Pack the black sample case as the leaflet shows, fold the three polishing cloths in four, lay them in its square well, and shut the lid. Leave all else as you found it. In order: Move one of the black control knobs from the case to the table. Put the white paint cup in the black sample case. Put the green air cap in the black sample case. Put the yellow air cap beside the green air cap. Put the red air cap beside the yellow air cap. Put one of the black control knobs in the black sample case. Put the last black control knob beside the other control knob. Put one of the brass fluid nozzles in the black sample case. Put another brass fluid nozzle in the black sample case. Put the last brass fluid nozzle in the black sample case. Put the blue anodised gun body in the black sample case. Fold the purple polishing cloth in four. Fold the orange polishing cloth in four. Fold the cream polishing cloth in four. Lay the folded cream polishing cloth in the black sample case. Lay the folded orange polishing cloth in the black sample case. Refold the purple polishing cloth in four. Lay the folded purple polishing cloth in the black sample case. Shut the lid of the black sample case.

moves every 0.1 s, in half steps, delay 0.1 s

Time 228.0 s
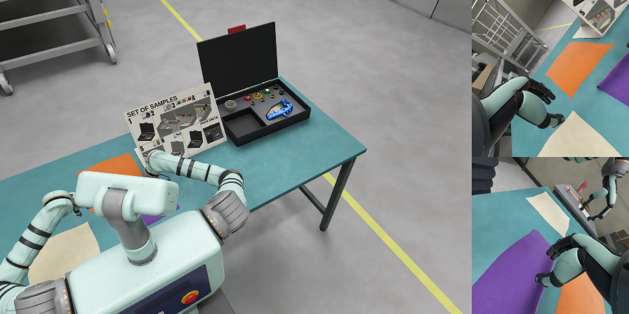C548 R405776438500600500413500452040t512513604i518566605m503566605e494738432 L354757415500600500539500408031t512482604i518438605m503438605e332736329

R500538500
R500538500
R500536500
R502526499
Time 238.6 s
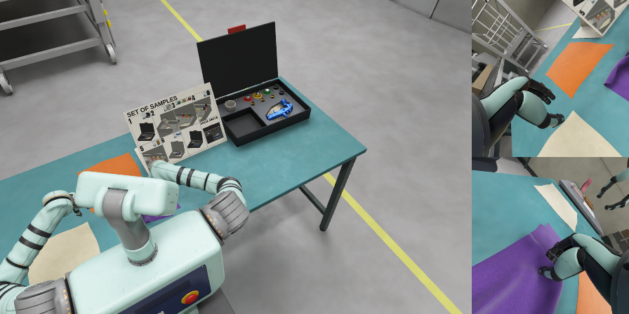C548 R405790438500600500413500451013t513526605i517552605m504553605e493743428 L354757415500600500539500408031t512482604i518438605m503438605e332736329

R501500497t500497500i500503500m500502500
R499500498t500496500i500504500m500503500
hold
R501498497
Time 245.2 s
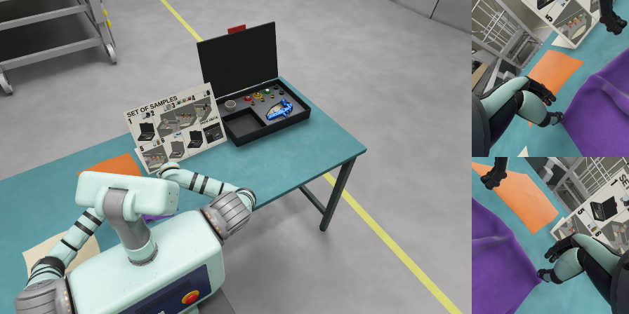C548 R422780458500600500444500583024t513521604i518557605m504558605e506750420 L381780437500600500543500410023t513479604i517443605m504442605e355745350

hold
hold
R499496496
L499498496
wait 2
R501508496 L499508498
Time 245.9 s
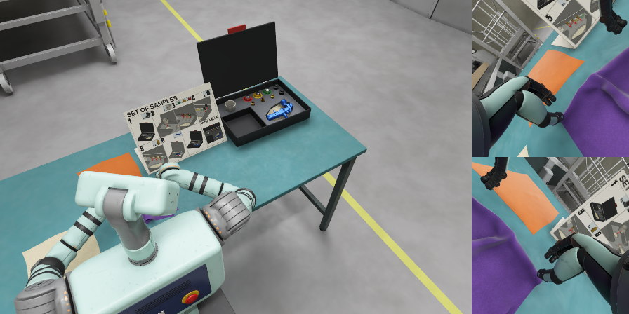C548 R421780458500600500444500583024t513521604i518557605m504558605e506750420 L381780437500600500543500410024t513479604i517443605m504442605e354745350

R501518496 L499518498501500502500
R501522497 L501522496
R501522497 L501522496
R501518496 L501518497e497498503
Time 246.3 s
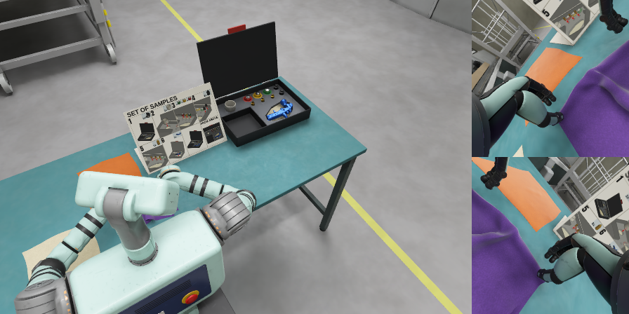C548 R422784458500600500444500583024t513521604i518557605m504558605e506750418 L381784437500600500543500410024t513479604i517443605m504442605e355745349

R501516496500502500500 L499516498e497496503
R499510498 L499512498e501500502
R499504498 L501506497e503500501
L499500498498500501500e503500501
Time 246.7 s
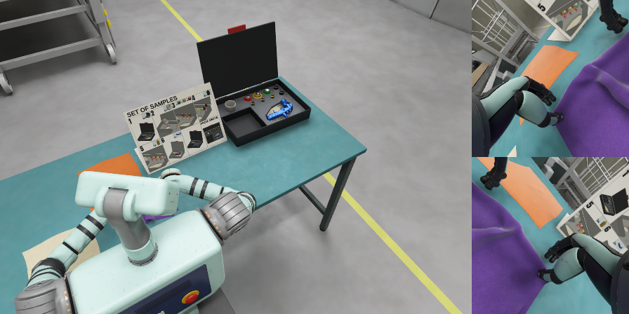C548 R422788458500600500444500583024t513521604i518557605m504558605e506752417 L381788437500600500543501410024t513479604i517443605m504442605e355746349

R501498497
hold
hold
hold
L501500497
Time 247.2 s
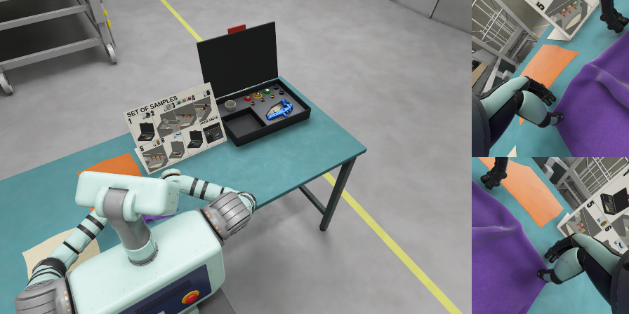C548 R422789458500600500444500583024t513521604i518557605m504558605e506752417 L381788437499600499543500410024t513479604i517443605m504442605e355746350

R499498498 L501502497
R499500498 L499502496
L499502498
L501502497
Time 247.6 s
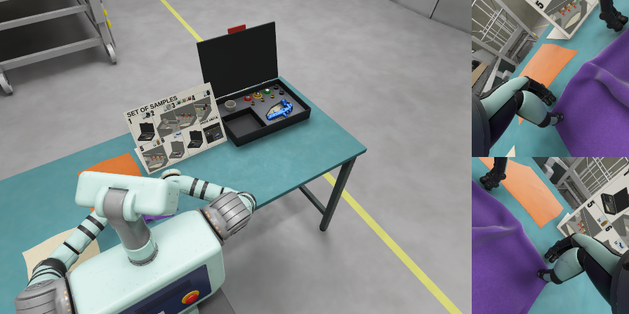C548 R422789458500600500444500583024t513521604i518557605m504558605e506752417 L381789436499600499543500410024t513479604i517443605m504442605e355746349

R501500497t500502500i500498500m500497500 L501500497t500498500i500502500m500503500
Rt500505499i500497499m500499499 L501500497t500497500m500501500
Rt500502500i500498500m500498500 L499502498t500491498i500506498m500503499
R499498498t500504499i500497500m500499500 L499502498t500499500i500501500m500501500
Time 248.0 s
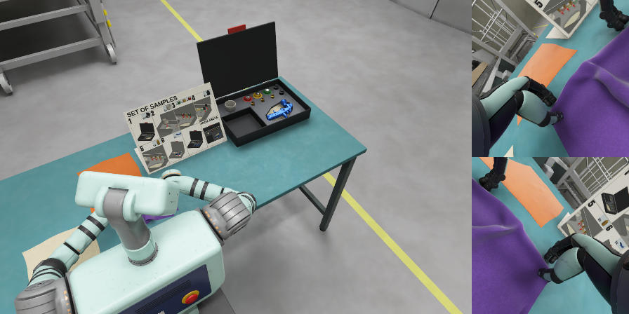C548 R422790458500600500444500583019t513524604i518555605m504556605e506752417 L381790436499600499543500410020t513477604i517445605m504444605e355746349

R499500498t501509498i500494499m500497500 L499502498t500495499i500504499m500503499
Rt500499500i500501500m500499500 L499502498t501490497i500507498m500504499
Rt500503499i500497499m500498499 Lt502485495i500511497m500506498
R499498498t499497502i500501501m500499501
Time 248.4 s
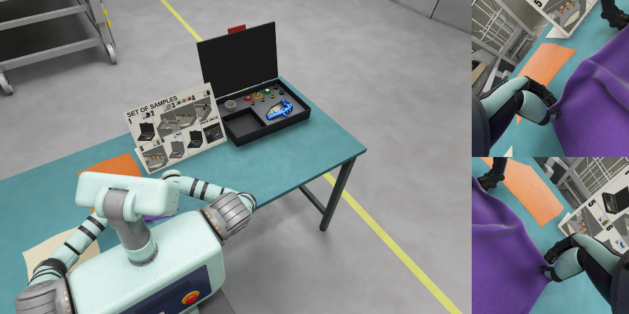C548 R422790458500600500444500583013t513528603i518553605m504554605e506752417 L381791436499600499543500410007t513469602i517451604m504447604e356746349

R499500498t500503500i500497500m500499500 Lm500504499
Rt501510497i500493498m500496499 L501500496t500495499i500504499
Rt500498500i500501500m499500500 L501502496t500498500i500502500m500501500
R499498498i500504501m500501501 Lt499501501i500501500m500500501
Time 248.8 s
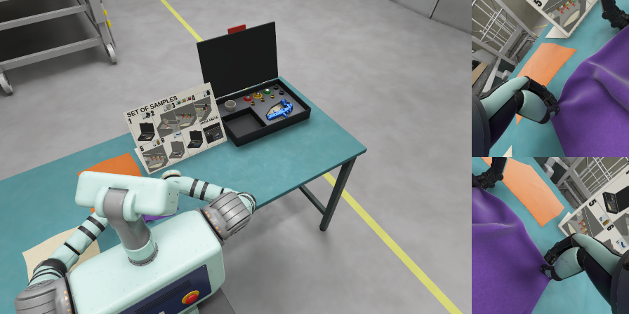C548 R422790458500600500444500583005t513532603i518548604m504552604e506752417 L381791436499600500543500410001t514465601i518453603m504450604e356746349

R499500498t499494502i500504501 Lm500501501
R499502498t500504499i500497499m500499499 L499502498i500501500
Rt501510497i500493498m500496498 Lt500499500i500502500m500501500
Rt502515495i499490497m500495498 Lt500493498i499506498m500503499
